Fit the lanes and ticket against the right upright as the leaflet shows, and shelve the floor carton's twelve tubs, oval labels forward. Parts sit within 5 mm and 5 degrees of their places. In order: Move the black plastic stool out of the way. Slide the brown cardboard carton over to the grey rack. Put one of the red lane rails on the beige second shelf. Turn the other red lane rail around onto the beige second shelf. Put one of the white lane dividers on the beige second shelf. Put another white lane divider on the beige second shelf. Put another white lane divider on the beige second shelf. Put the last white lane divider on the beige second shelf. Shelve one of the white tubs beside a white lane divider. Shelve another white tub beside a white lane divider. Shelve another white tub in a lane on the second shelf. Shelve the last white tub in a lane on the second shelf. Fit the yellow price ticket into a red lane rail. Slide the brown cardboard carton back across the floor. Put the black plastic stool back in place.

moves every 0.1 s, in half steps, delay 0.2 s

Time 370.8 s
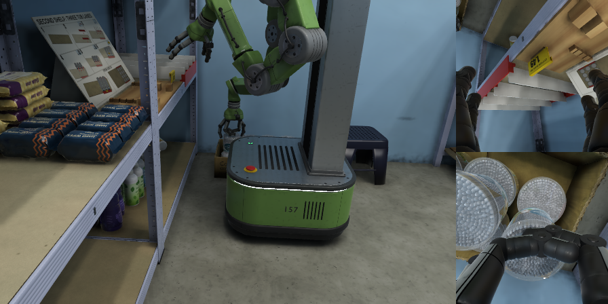C523 R510667678500600500403500474000t518527597i518498622m482555646r482445647e547579616 L464557598457578546417487445126t518574647i518426647m482426647r482574647e529564532

Rt500502505i500491491m500483500r500517500
R500500500
Rt500502506i500491491
Rt500502507i500491491
Ri500491491
Rt500502508i500491490
hold
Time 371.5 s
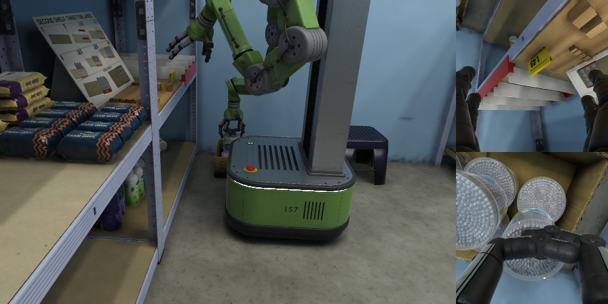C523 R510667678500600500403499474000t518528596i518497619m482549647r482451647e547579616 L464557598457578546417487445126t518574647i518426647m482426647r482574647e529564532

hold
R500460500
R500418500
R499384502
R496370505500496500500
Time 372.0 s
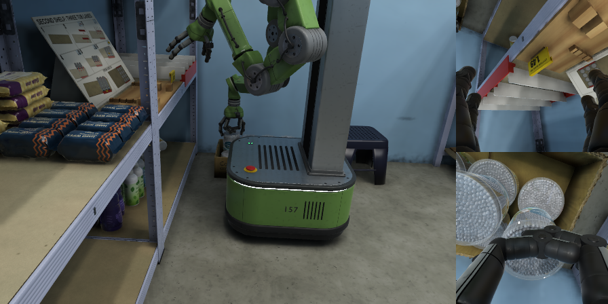C523 R510661678499600500403499474000t518528596i518498619m482549647r482451647e547578615 L464557598457578546417487445126t518574647i518426647m482426647r482574647e529564532

R486364517500480503500
R475368529504462505500
R465372539505450506500
R460374545507442508500
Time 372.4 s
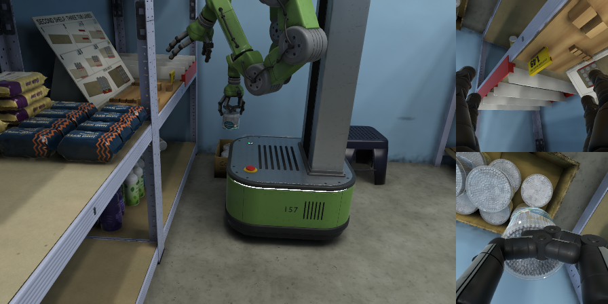C523 R508634681497600501407498464000t518528596i518498618m482549647r482451647e549575613 L464557598457578546417487445126t518574647i518426647m482426647r482574647e529564532

R459372546508438509500
R460372542510436510500
R460372532513436515500
R458372521516438522500
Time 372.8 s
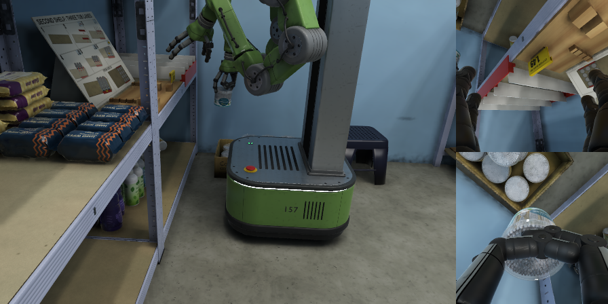C523 R499608690490599504430496429000t518528596i518498619m482549647r482451647e543569622 L464557598457578546417487445126t518574647i518426647m482426647r482574647e529564532

R460372509518438529500
R461376498520440536500
R463382489523444538500e504468501 Le500502500
R464386482526446541500
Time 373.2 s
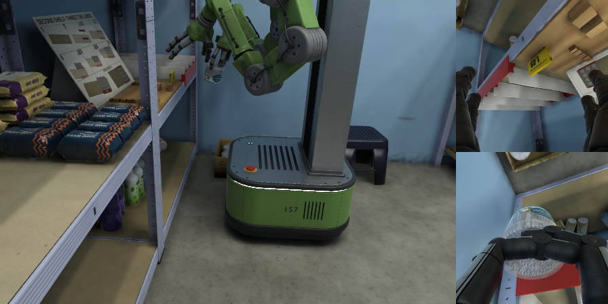C523 R490581693470595507470498405000t518528596i518498618m482549647r482451647e539560629 L464557598457578546417487445126t518574647i518426647m482426647r482574647e529564532

R457388477529450541500
R447396474530454536500
R417422473526462515500
R387452476519470492500
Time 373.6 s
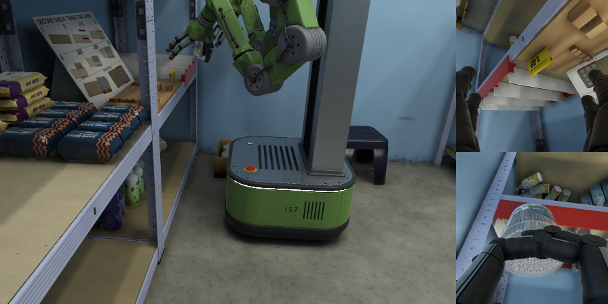C523 R480556689441581508507514401000t518528596i518498619m482549647r482451647e540555630 L464557598457578546417487445126t518574647i518426647m482426647r482574647e529564532

R369480479508480473500
R364498480502488461500
R364506480502490458500
R366506480502490458500
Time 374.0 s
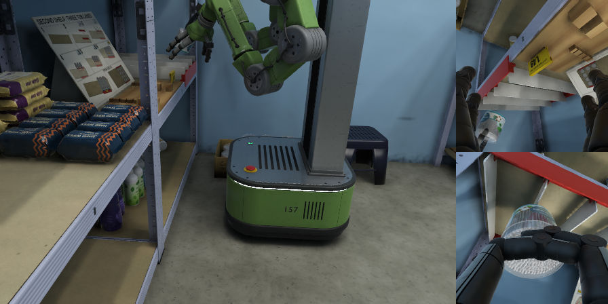C523 R456549685448585504529522407000t518528596i518498618m482549647r482451647e529549639 L464557598457578546417486445126t518574647i518426647m482426647r482574647e529564532

R377506483501492463500
R388506484501494466500
R398506484502494468500
R405504485499494472500
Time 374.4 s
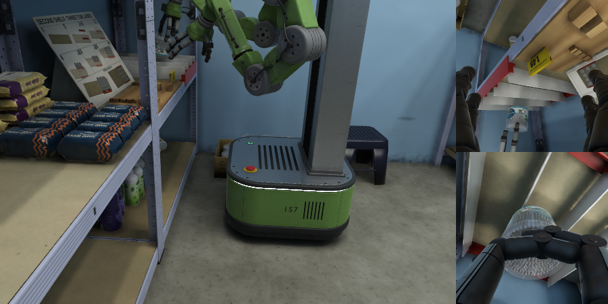C523 R429551681476597501541511410000t518528596i518498619m482549647r482451647e504531646 L464557598457578546417486445126t518574647i518426647m482426647r482574647e529564532

R417502489500494477500
R441500492501496483500
R464500495502498491500
hold
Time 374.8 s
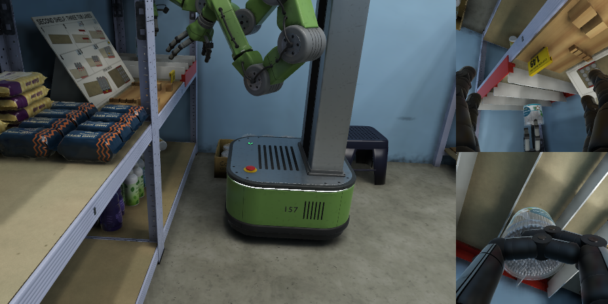C523 R410552678498600499548501412000t518528596i518498618m482549647r482451647e482514649 L464557598457578546417486445126t518574647i518426647m482426647r482574647e529564532

R497498500
hold
hold
hold
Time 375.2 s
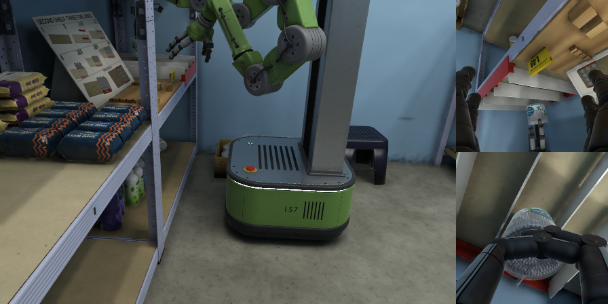C523 R407552677500600500548500412000t518528596i518498619m482549647r482451647e476510649 L464557598457578546417487445126t518574647i518426647m482426647r482574647e529564532

hold
hold
B507500500
B521499500
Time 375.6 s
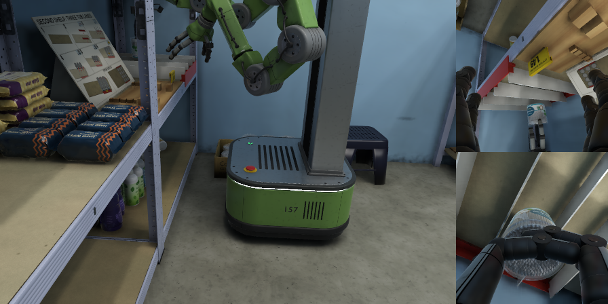C523 R407553677500600500548500412000t518528596i518498618m482549647r482451647e476510649 L464557598457578546417487445126t518574647i518426647m482426647r482574647e529564532

B535499500
R496506499500500497500 B545499500
B547499500
B543498500
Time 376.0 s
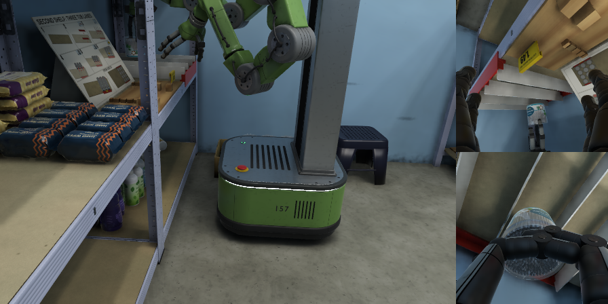C523 R397553678500600500548500412000t518528596i518498619m482549647r482451647e468510650 L454557599457578546417486445126t518574647i518426647m482426647r482574647e521564533

B533499501
B518499501
hold
hold
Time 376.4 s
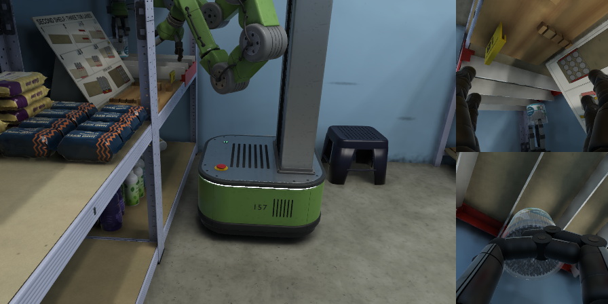C523 R380553679501600500548499412000t518528596i518498618m482549647r482451647e450510651 L437557600457578546417487445126t518574647i518426647m482426647r482574647e503564534

hold
hold
hold
hold
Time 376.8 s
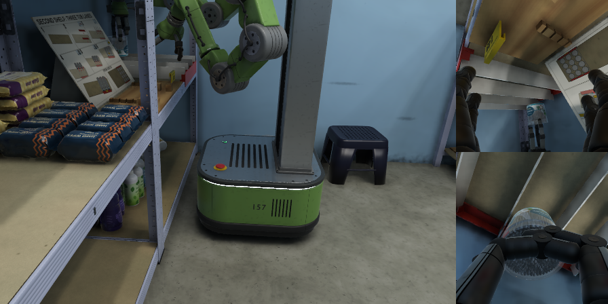C523 R380552680500600500548500412000t518528596i518498619m482549647r482451647e449510651 L437557600457578546417486445126t518574647i518426647m482426647r482574647e502564534

hold
hold
hold
hold
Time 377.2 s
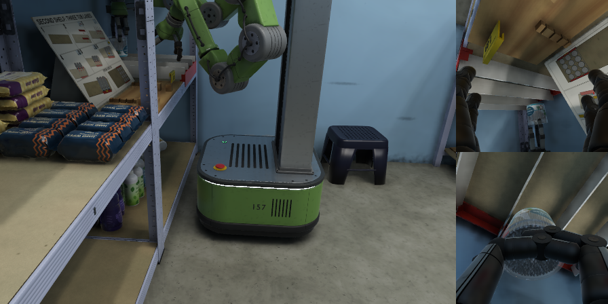C523 R380553679501600500548500412000t518528596i518498618m482549647r482451647e449510651 L437557600457578546417487445126t518574647i518426647m482426647r482574647e502564534

hold
R505510494500496500500
R507528491502494501500
R506542492
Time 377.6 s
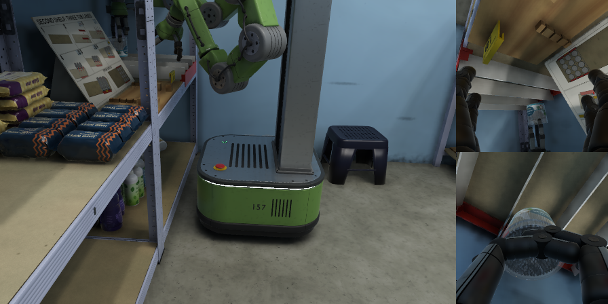C523 R380553679500600500548500412000t518528596i518498619m482549647r482451647e449510651 L437557600457578546417487445126t518574647i518426647m482426647r482574647e502564534

R504546495
R501542498
R498534499
R496522499499500502500
